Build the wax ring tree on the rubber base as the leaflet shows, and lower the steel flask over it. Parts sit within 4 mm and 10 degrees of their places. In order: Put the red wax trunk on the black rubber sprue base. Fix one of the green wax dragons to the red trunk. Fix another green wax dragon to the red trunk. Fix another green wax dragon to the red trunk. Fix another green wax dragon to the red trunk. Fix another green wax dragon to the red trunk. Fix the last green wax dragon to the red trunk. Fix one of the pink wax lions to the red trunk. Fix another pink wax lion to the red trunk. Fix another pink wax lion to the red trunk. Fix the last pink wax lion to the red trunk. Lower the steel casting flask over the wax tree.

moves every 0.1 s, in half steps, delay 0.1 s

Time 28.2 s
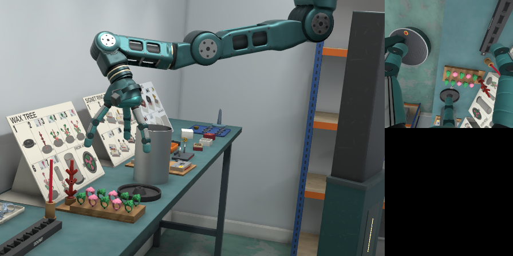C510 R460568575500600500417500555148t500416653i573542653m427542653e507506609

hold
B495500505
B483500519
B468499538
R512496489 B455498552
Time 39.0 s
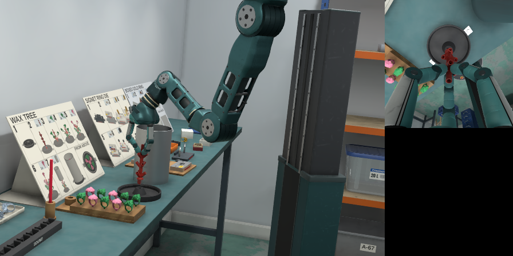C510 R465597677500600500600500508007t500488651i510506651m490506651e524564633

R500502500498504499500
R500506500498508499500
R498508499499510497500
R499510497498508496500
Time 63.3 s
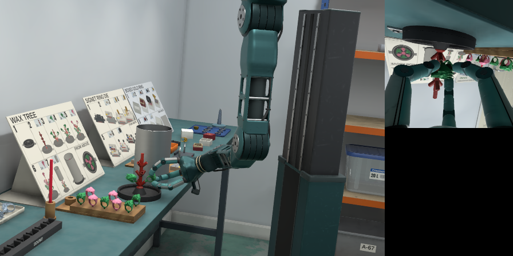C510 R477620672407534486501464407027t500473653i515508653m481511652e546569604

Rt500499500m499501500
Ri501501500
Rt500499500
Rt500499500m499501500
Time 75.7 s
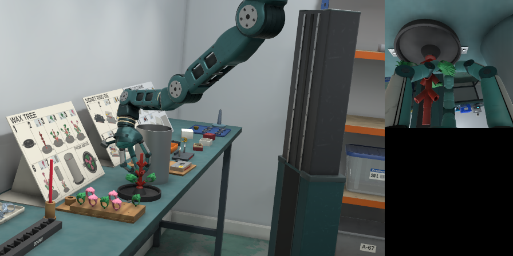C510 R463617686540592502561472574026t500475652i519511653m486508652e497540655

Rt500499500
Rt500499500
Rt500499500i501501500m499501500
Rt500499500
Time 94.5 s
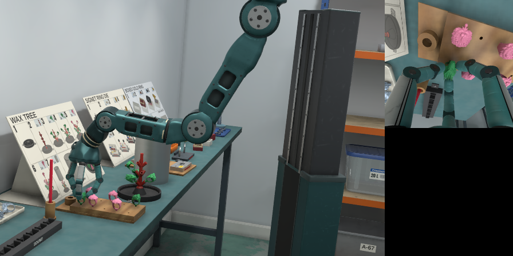C510 R426622625496599484588496453027t500483652i520512652m478513653e509562616

R507458507507504500500
R517450518516512501500
R539452532528526504500
R561456542537542509500
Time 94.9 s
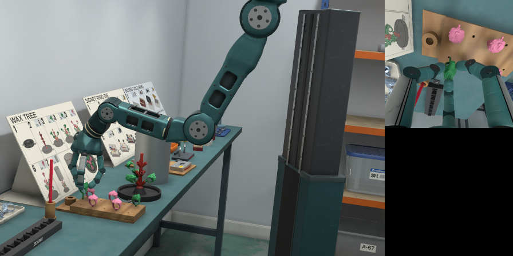C510 R428613627495599491586500449027t500483652i520512652m478513653e511563615

R581466547539554518500
R592476549538558526500
R596486554538552536500
R598490562542544541500
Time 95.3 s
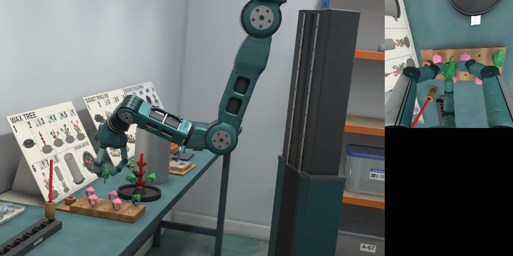C510 R444605638483596521560527425027t500483652i520512652m478513653e528568611

R594492565542532541500
R585494564540522537500
R567500555532514528500
R549508543521508518500
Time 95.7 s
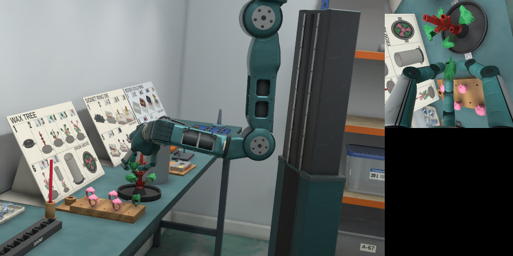C510 R465602655464574557523566428027t500483652i520512652m478513653e557568612

R526516531511504509500
R506518520
hold
R499502502
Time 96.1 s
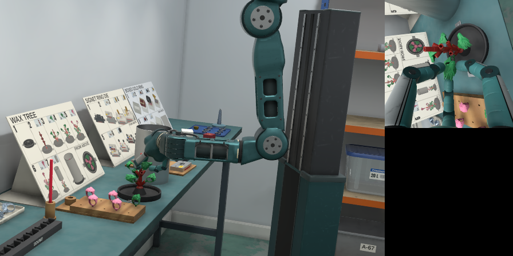C510 R470604661461568562517572432027t500483652i520512652m478513653e560568611

R502500501
hold
R502502501500502500500
R498504506498506503500
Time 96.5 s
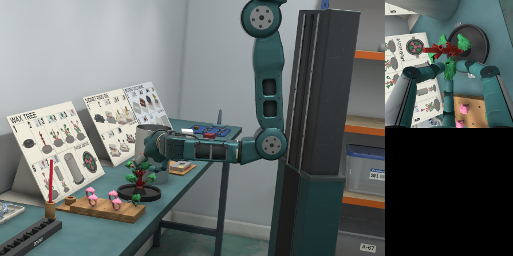C510 R469605661461568562517572432027t500483652i520512652m478513653e560568611

R497506512497508505500
R497508512498506503500
R498510511501502503500
R499510509503500502500
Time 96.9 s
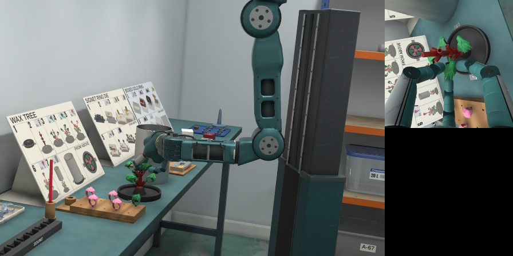C510 R469606663462568563512571431027t500483652i520512652m478513653e558568610

R497510508503500502500
R498510506503500502500
R498510506503500502500
hold
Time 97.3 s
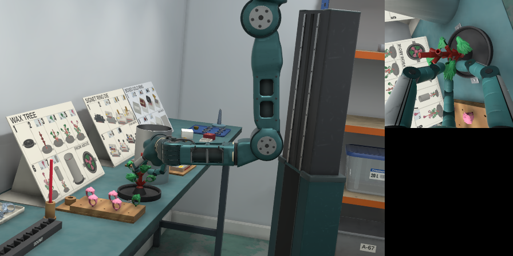C510 R469609665461565565510573433027t500483652i520512652m478513653e557568610

hold
hold
Rt500499500i501501500m499501500
hold
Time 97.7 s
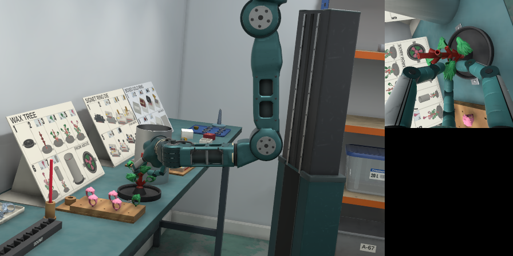C510 R469609665461565565510573433027t500483652i520512652m478513653e557568610

Rt500499500
Rt500499500i501501500m499501500
Rt500499500
Rt500499500
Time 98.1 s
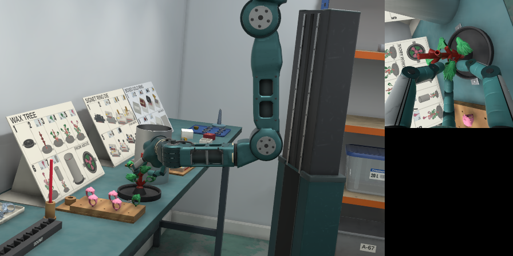C510 R469609665461565565510573433030t500482653i521512652m477513653e557568610

Rt500499500i501501500
Rm499501500
Rt500499500i501501500
Ri501501500
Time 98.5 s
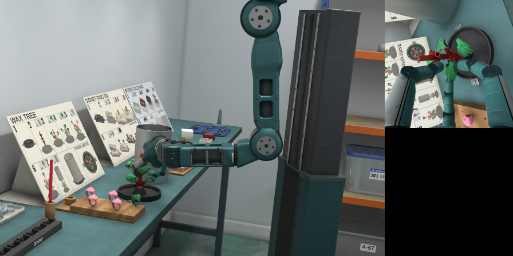C510 R469609665461565565510573433032t500481653i523513652m476514653e557568610

hold
Rt500499500i501501500m499501500
R501498498t500496500i502501500m498501500
R506488490
R513480480
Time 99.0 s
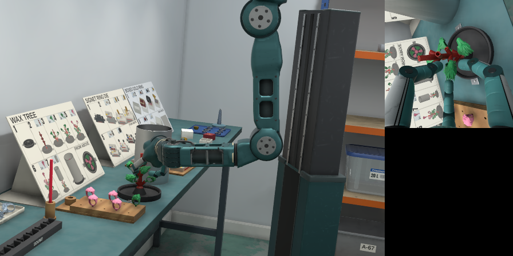C510 R469608664461565565510573433038t500477653i525514652m474515653e558568610

R513476475499500502500
R511478476498502506500
R503486481491506518500
R495494482481510530500
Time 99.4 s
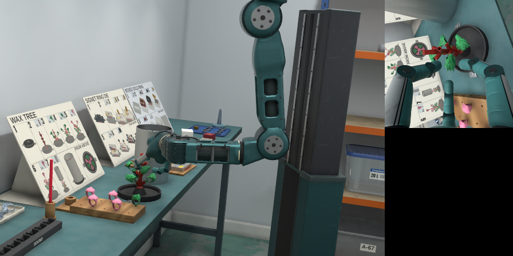C510 R471604660459564565507573432039t500476653i525515652m473515653e561568611

R490498479472514544500
R486502474466518554500
R484504473462520559500
R487506473461522558500
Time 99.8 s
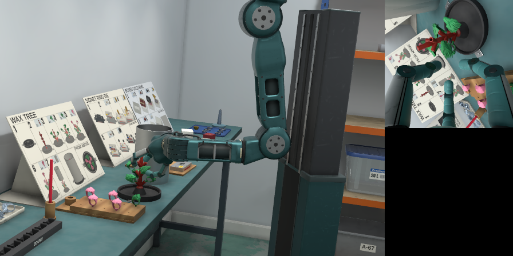C510 R468604654441560554471547417039t500476653i525515652m473515653e562568613

R487506473459526557500
R487506473459526557500
R487508473459528557500
R488508474457532556500
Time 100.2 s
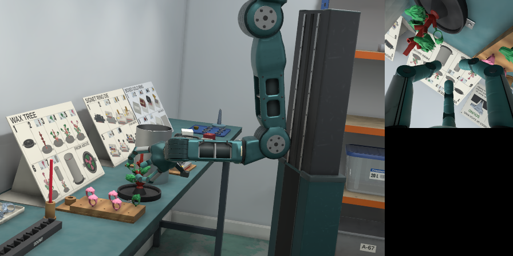C510 R465605648429549551445507416039t500476653i525515652m473515653e561568614

R488508474457534553500
R488508471458536551500
R489506469459538550500
R487504468460542548500
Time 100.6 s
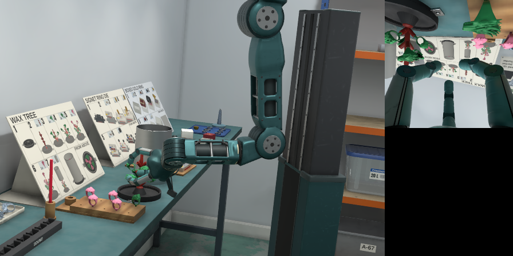C510 R463606641426535558433452444039t500476653i525515652m473515653e556569615

R487502465459544545500
R488500464460546544500
R489500465461550539500
R491502466462554537500
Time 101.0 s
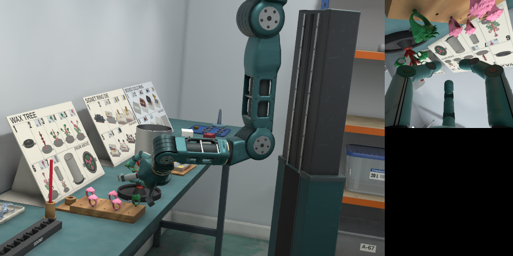C510 R461607634437532570440423481039t500476653i525515652m473515653e550569613

R494504465464558534500
R497506465466560531500
R500508467468562527500
R504512472469564526500
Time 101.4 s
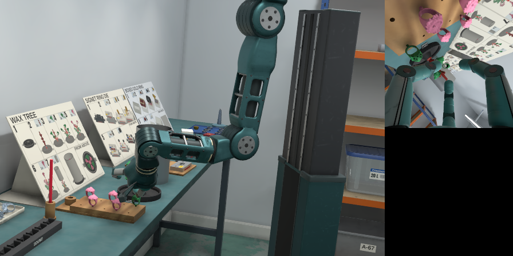C510 R461608627463540584463411526039t500476653i525515652m473515653e538569609

R505518477472566522500
R507522481475564517500
R509522487478558512500
R510522492483546508500
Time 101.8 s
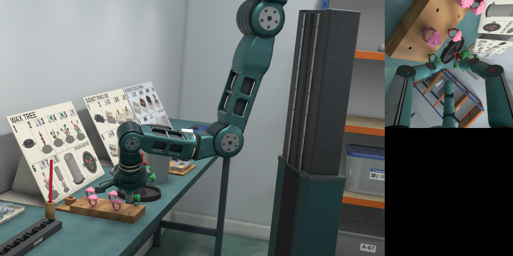C510 R463613622498554584497416554039t500476653i525515652m473515653e527568605

R508520498490532505500
R506514502493520503500
R503508502496510502500
R502502501
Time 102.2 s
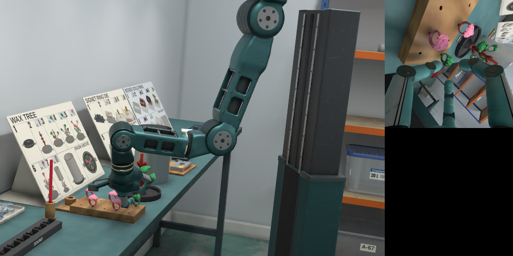C510 R465617621514561578513421559039t500476653i525515652m473515653e522566605

R502500501500500500500
hold
R500500500t500504500i493496500m508495500
hold
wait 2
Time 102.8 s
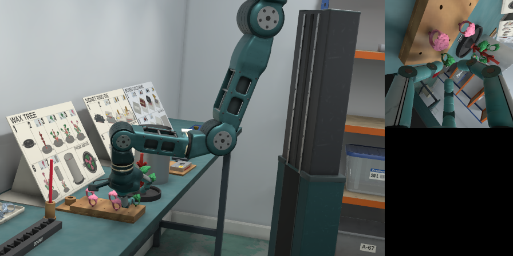C510 R465617621514561578513421559028t500480653i520512653m480512653e523566605

hold
hold
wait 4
R502508508501500498500
R501516517502500497500
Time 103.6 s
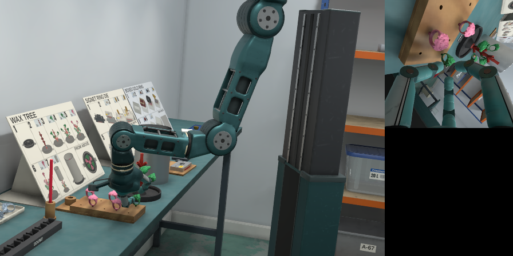C510 R465617622514560578512420559025t500480653i518511652m482511653e523566605

R502518523502502497500
R504518524
R505516522
R505514518
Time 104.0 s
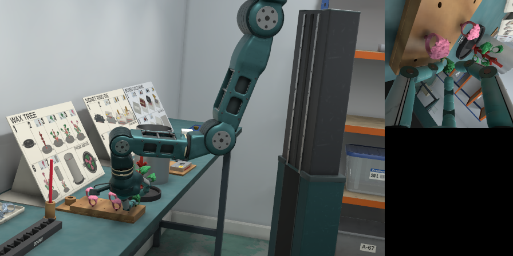C510 R466621626516559579512420558025t500480653i518511652m482511653e522566606

R504508509
hold
hold
Rt500503500i498499500m503498500
Rt500505500i496498500m505497500
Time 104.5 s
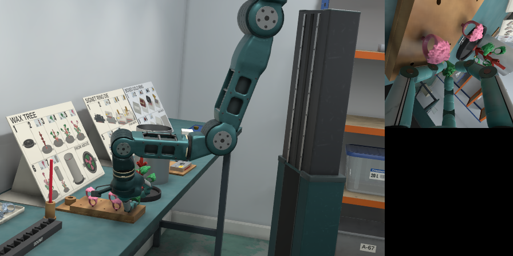C510 R466622628516559579512420558025t500480653i518511652m482511653e523567607

Rt500505500i496498500
Rt500505500i496498500m505497500
Rt500506500i500500499m501499500
Rt500502498i496498498m504498497
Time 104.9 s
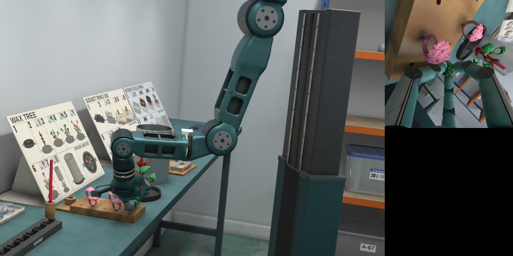C510 R466622628516559579512420558017t500485653i516509653m485509654e523567607

Rm505497497
R500498500t500500498
R500486500m503498499
R500472500
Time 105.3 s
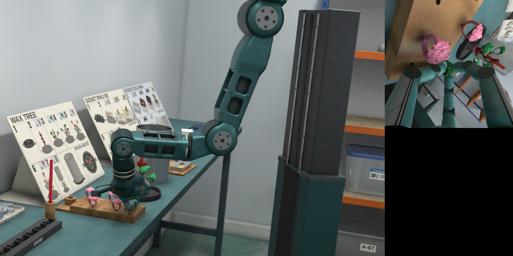C510 R466622628516559579511420558017t500485652i516509652m486508653e523567607

R502466504496498500500
R507466512488494500500
R512478526475484503500m504498498
R515490543462474507500m504498498
